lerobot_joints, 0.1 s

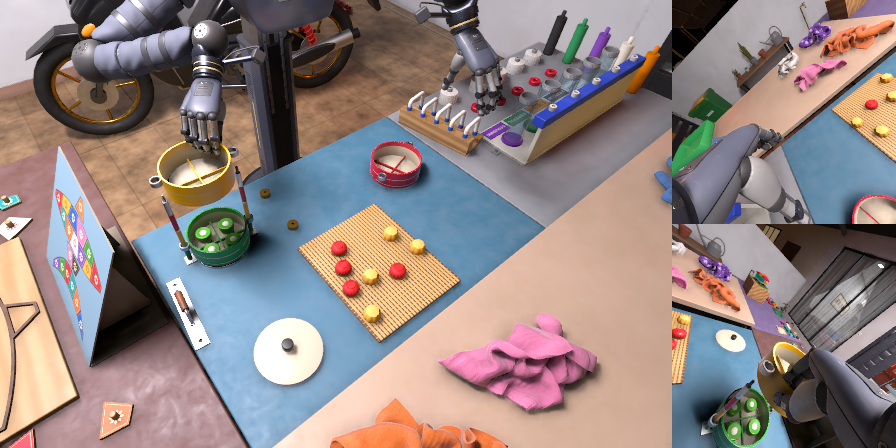R joints 0 64 -4 140 15 -95 72, 441 -395 254, 24 -19 -95, 77 -55 30, 0, tips 16 40 123, 20 54 125, 4 49 123, -12 48 121, -27 55 108. L joints 68 29 -56 95 41 -91 50, 630 127 293, 0 0 -100, -100 0 0, 96, tips 15 12 123, 21 -106 124, 4 -106 125, -13 -107 122, -28 -104 102. Torso joints 720. Base. Camera 1145 -573 818, -53 37 -76, 56 83 1
{"right_j1.pos": -0.1, "right_j2.pos": 64.3, "right_j3.pos": -4.2, "right_j4.pos": 140.0, "right_j5.pos": 15.2, "right_j6.pos": -95.1, "right_j7.pos": 72.1, "right_grip.pos": 0, "right_thumb_x.pos": 16.3, "right_thumb_y.pos": 40.0, "right_thumb_z.pos": 122.9, "right_index_x.pos": 20.3, "right_index_y.pos": 54.4, "right_index_z.pos": 125.4, "right_middle_x.pos": 4.3, "right_middle_y.pos": 49.4, "right_middle_z.pos": 123.2, "right_ring_x.pos": -12.1, "right_ring_y.pos": 48.2, "right_ring_z.pos": 121.2, "right_little_x.pos": -27.0, "right_little_y.pos": 54.9, "right_little_z.pos": 108.3, "left_j1.pos": 68.4, "left_j2.pos": 28.9, "left_j3.pos": -56.1, "left_j4.pos": 94.8, "left_j5.pos": 41.4, "left_j6.pos": -90.6, "left_j7.pos": 49.9, "left_grip.pos": 100, "left_thumb_x.pos": 15.1, "left_thumb_y.pos": 12.0, "left_thumb_z.pos": 123.1, "left_index_x.pos": 21.1, "left_index_y.pos": -105.7, "left_index_z.pos": 124.2, "left_middle_x.pos": 4.0, "left_middle_y.pos": -106.2, "left_middle_z.pos": 125.3, "left_ring_x.pos": -12.5, "left_ring_y.pos": -106.9, "left_ring_z.pos": 121.6, "left_little_x.pos": -28.1, "left_little_y.pos": -104.4, "left_little_z.pos": 102.2, "t1.pos": 720.1, "forward.pos": 0.0, "left.pos": 0.0, "turn_left.pos": 0.0}

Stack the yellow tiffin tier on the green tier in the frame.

{"right_j1.pos": -3.3, "right_j2.pos": 62.4, "right_j3.pos": -6.9, "right_j4.pos": 138.5, "right_j5.pos": 9.0, "right_j6.pos": -92.1, "right_j7.pos": 73.7, "right_grip.pos": 0, "right_thumb_x.pos": 14.9, "right_thumb_y.pos": 73.0, "right_thumb_z.pos": 104.9, "right_index_x.pos": 19.0, "right_index_y.pos": 29.0, "right_index_z.pos": 111.9, "right_middle_x.pos": 5.0, "right_middle_y.pos": 41.6, "right_middle_z.pos": 118.8, "right_ring_x.pos": -11.3, "right_ring_y.pos": 43.5, "right_ring_z.pos": 118.7, "right_little_x.pos": -26.6, "right_little_y.pos": 53.5, "right_little_z.pos": 107.9, "left_j1.pos": 68.3, "left_j2.pos": 28.9, "left_j3.pos": -56.1, "left_j4.pos": 94.8, "left_j5.pos": 41.5, "left_j6.pos": -90.6, "left_j7.pos": 49.9, "left_grip.pos": 100, "left_thumb_x.pos": 15.1, "left_thumb_y.pos": 12.0, "left_thumb_z.pos": 123.1, "left_index_x.pos": 21.1, "left_index_y.pos": -105.7, "left_index_z.pos": 124.2, "left_middle_x.pos": 4.0, "left_middle_y.pos": -106.2, "left_middle_z.pos": 125.3, "left_ring_x.pos": -12.5, "left_ring_y.pos": -106.9, "left_ring_z.pos": 121.6, "left_little_x.pos": -28.1, "left_little_y.pos": -104.4, "left_little_z.pos": 102.2, "t1.pos": 720.1, "forward.pos": -0.1, "left.pos": 0.0, "turn_left.pos": 0.0}
